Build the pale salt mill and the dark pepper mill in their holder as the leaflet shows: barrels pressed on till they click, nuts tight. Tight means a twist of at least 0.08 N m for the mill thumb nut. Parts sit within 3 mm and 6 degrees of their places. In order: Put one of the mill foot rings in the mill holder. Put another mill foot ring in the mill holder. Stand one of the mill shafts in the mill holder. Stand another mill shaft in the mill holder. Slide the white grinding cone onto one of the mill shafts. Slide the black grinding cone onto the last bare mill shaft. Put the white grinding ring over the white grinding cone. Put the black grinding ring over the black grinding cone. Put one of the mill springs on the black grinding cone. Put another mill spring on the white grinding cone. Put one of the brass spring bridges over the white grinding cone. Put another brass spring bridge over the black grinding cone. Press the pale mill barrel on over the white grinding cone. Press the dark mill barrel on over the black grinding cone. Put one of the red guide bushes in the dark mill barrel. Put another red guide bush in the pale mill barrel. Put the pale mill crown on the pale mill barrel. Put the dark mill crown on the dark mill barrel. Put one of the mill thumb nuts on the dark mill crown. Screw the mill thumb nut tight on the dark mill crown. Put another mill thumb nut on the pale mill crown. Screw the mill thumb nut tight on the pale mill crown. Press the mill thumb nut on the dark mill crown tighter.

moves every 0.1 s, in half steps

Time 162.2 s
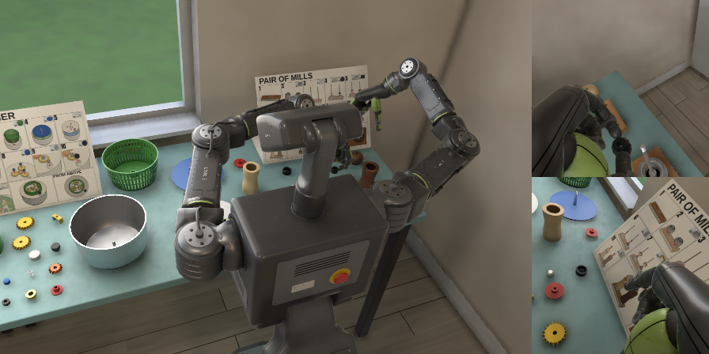C543 R592718555489597477408499540072t515488623i516606624m506544574r490540566l479539559e642691491 L569727504508592463402500480008t517470607i518438608m506456565r490458558l478459553e481687474

hold
hold
L496496495
hold
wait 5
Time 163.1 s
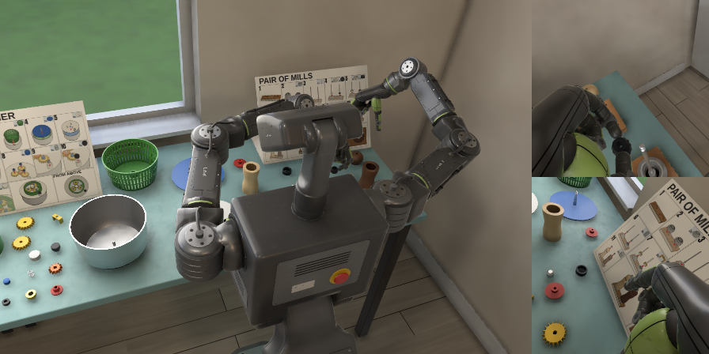C543 R592718555489597477408499540072t515488623i516606624m506544574r490540566l479539559e642691491 L569727504508592463402500480008t517470607i518438608m506456566r490458558l478459553e481686473

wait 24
L499498493
L500498490
L498500488
L500500487
